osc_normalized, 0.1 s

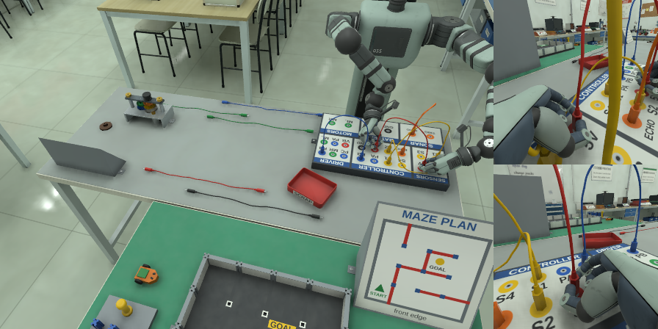R 565 0 47, 62 51 -59, 70 -71 11, 2, tips 16 29 89, 16 48 91, 6 38 53, -9 36 47. L 620 149 49, -35 -65 -68, -86 52 -5, 1, tips 16 -29 90, 15 -48 92, 6 -38 53, -9 -36 47. Base. Camera 1534 -177 925, -65 -22 -73, -27 96 -5

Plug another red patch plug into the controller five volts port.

[-0.001, -0.004, -0.011, -0.046, 0.042, -0.004, 1.00, 0.000, 0.000, 0.000, 0.000, 0.000, 0.000, 0.000, 0.000, 0.000, 0.000, 0.000, 0.000, 0.001, 0.001, -0.012, 0.052, -0.030, 0.006, 1.00, 0.000, 0.000, 0.000, 0.000, 0.000, 0.000, 0.000, 0.000, 0.000, 0.000, 0.000, 0.000, 0.000, 0.000, 0.000]
